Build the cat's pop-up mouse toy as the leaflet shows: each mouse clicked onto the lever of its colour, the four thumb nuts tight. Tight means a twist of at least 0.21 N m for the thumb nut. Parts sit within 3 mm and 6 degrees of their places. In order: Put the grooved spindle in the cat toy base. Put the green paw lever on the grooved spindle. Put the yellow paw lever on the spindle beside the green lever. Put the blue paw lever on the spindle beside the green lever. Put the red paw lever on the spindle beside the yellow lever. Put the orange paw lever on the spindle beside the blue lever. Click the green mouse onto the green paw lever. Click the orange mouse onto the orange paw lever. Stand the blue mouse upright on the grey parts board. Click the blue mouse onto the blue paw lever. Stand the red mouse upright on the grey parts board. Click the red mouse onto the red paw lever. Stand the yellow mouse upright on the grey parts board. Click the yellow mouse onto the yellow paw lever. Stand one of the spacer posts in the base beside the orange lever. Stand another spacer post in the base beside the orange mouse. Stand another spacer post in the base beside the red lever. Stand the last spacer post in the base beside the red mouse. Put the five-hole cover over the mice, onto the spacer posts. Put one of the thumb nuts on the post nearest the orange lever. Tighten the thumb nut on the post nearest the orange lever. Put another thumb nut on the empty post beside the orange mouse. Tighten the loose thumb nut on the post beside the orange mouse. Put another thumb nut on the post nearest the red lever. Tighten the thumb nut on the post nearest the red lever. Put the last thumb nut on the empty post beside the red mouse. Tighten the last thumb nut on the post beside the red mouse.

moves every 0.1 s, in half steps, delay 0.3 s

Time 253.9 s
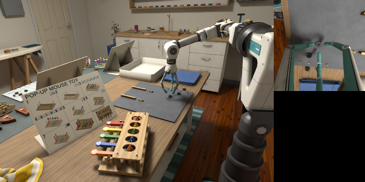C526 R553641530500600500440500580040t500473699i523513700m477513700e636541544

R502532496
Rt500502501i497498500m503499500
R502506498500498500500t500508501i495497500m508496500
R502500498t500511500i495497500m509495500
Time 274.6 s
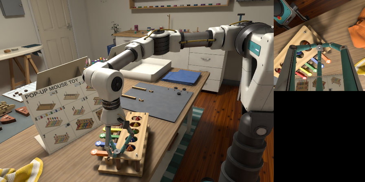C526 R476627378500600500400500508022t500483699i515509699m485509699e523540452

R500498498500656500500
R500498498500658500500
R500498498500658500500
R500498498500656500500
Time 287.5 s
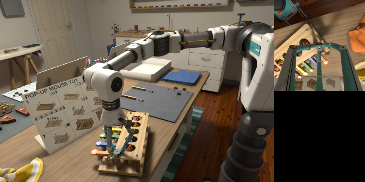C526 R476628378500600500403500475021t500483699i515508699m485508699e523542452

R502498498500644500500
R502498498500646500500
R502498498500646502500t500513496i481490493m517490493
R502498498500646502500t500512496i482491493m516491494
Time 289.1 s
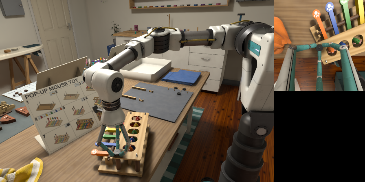C526 R476628377500600500591500541022t500482698i515507699m486509699e523538451

R502496498500574500500t500512497i480498494m513485494
R502496498500574500500t500514496i477496493m515483493
R502498498500574500500t500515495i475496491m517481491
R502498498500572500500t500516494i473496490m519480490
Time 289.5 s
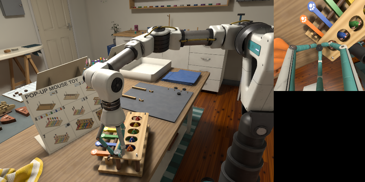C526 R476628378500600500600500498021t500483698i516505699m487511699e523537451

R502498498500572500500m518479490
R502498498500574500500i473497491m518478490
R502496496500574500500
R502496496500572500500t500515495i472499490m517476490
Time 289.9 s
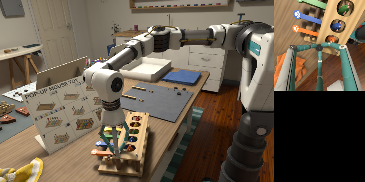C526 R476628378500600500588500453020t500484698i515504698m487512699e523536451

R502496496500558500500
R502498496500544500500i471502491m515474490
R502498496500532500500
R500496496500528500500i471504490m515473489
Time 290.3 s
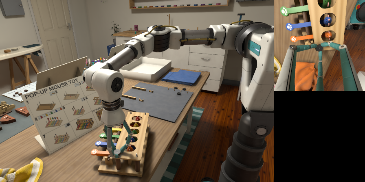C526 R476628378500600500566500425020t500484698i516503698m488512699e523536451

R500496496500526500500m514472489
R500496496500524500500
R500498496500518500500
hold
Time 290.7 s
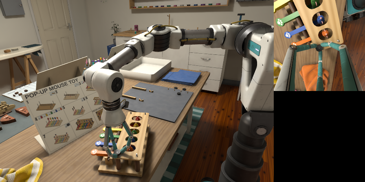C526 R476628378500600500548500412020t500484698i515503698m487512699e523535451

R502498498500496500500
hold
hold
hold
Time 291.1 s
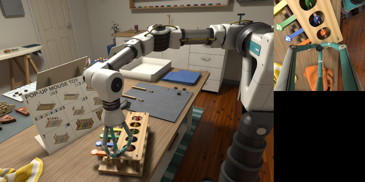C526 R476628378500600500539500408020t500484698i515503698m487512699e523535451

hold
Rt500509497i483502495m510483494
Rt500502499i497500499m502497499
Rt500499500i501501500m499500500
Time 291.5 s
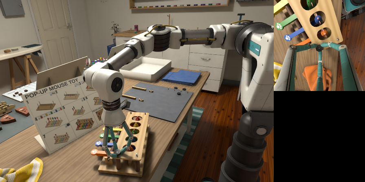C526 R476628378500600500542500409020t500484698i515504698m486512699e523535451

R502494498t500499500m498500500
R502472498t500498500i501502500m498500500
R504442502500498500500t500498500i501502500m498500500
R516410522500488500500t500495500i505505500m496501500
R533396548500474500500t500496501i504506501m496500500
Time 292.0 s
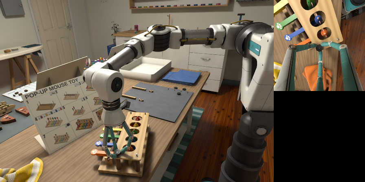C526 R476628378500600500542500409024t500482698i517503698m485513699e523535451

R553422583500456500500t500496501i504506501m495500500
R570458611502440500500t500497501i502504501
R580494631502430500500
R582510637502426498500
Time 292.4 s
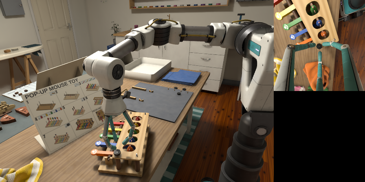C526 R479614382500600499550500413034t500476699i521510699m480514699e524526461

R584520637500426498500
R586522637500426498500
R586524635502424498500
R586522635502424498500e580508629
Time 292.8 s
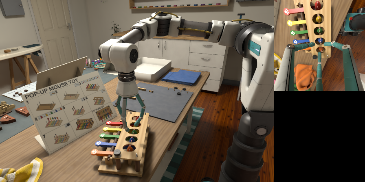C526 R489612401499600500576501434039t500474699i523513699m478514699e529523479

R586524635502424498500e590510625
R584522635502426498500e600510621
R584522635502426498500e612516618
R584522635502426500500e624514612
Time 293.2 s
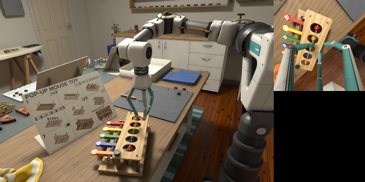C526 R503616424499600500596500472039t500474699i523513700m478514699e540525503

R586524635502424500500
R586524635502424498500
R584524635502424498500
R584522635502424498500
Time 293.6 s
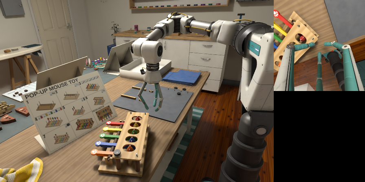C526 R517620447499600500599501515039t500474699i523513700m478514699e558527523

R586522635502424500500
R586522635502424500500e683526552
R586522635502424498500e685526537
R584522635502424498500e684530521
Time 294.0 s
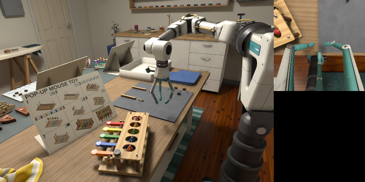C526 R530625470500600500584500555039t500474699i523513700m478514699e583531538

R584522635502424498500
R584522635502426500500
R584524635502424500500
R584524635502424500500
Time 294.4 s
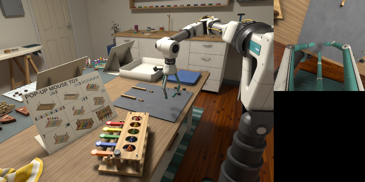C526 R544629493499600500553500585039t500474699i523513700m478514699e613535545

R584524635502424498500e634530464
R582526629502428498500
R567532605502440500500
R551538577502456500500
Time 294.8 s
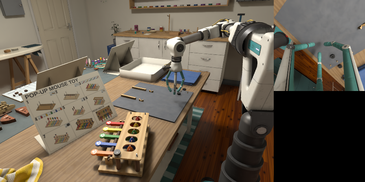C526 R558633516499600500513500599039t500474699i523513699m478514699e641541543

R529528544502474500500
hold
R504502504
hold
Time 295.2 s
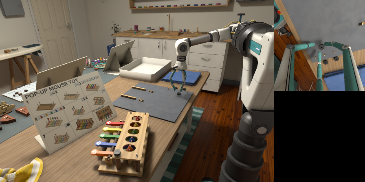C526 R569638535499600500477500597039t500474699i523513700m478514699e656544538

hold
hold
R496514500500498498500
R494530504
R494546504
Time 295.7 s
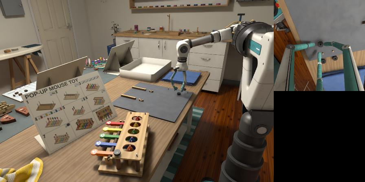C526 R571640537500600500472500596039t500474699i523513700m478514699e658544538

R496548502500498500500
R500534498
Rt500502500i497499500m501498500
Rt500508500i493496500m506496500
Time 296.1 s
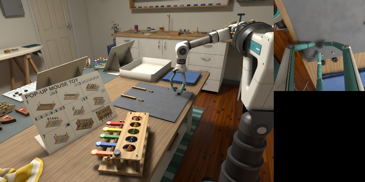C526 R570645538501600500471500596039t500474699i523513700m478514699e655544539

Rt500501500i498499500m501499500
Rt500505499i493496498m507496498
Rt500509497i488493496m512493496
Rt500512497i486492496m514492496
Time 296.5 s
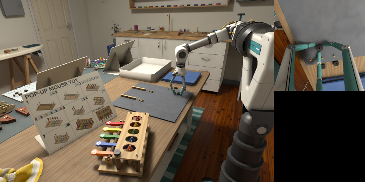C526 R570649538501600500471500596033t500478699i519511700m480512699e653543540

hold
hold
Rt500508498i488494496
hold
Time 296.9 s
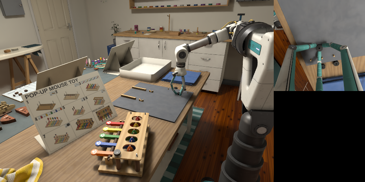C526 R570649538500600500471500596022t500482698i515508698m484509698e653543540

hold
R500472496e508506496
R496448486500496500500e514508494
R477436448500482500500e496502502
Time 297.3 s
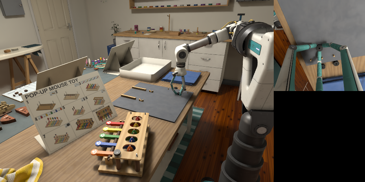C526 R570649538500600500471500596022t500482698i514508699m484509698e653543540

R461442407500466500500e464496512
R442456373500454500500
R436468359500448498500
R436474351500446498500
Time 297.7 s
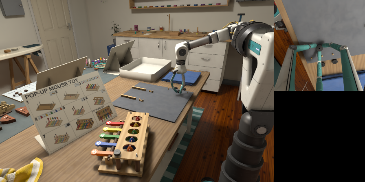C526 R569643536500600500468500595022t500482698i514509699m484509698e654544539

R436478349500446500500
R436480349498446500500
R436480349498446500500e340470506
R436480349498446500500
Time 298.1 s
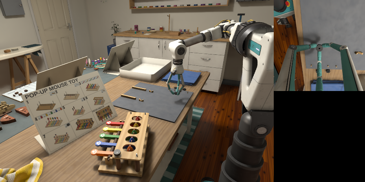C526 R559637515501600501443500582022t500482698i514509699m484509698e639541544

R436478349498444500500
R436478349498444500500
R436480349498444500500e325478446
R436480349498446500500e329478430
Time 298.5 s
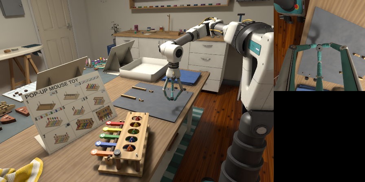C526 R548634490501600501421500561022t500482698i514509699m484509698e611536545

R434480349498446500500e339480420
R436478349498446500500e351486410
R436480349498446500500e363490402
R436478349498446502500t500507498m512494496e372494390
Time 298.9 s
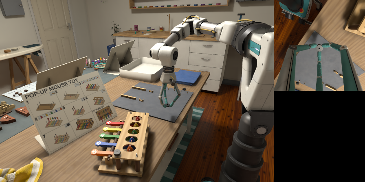C526 R535631462501600501404501529022t500482698i514509699m484509698e572531533

R436480349498446502500e384496386
R436480349498444502500e396498381
R436480351498444500500
R436478349498444500500
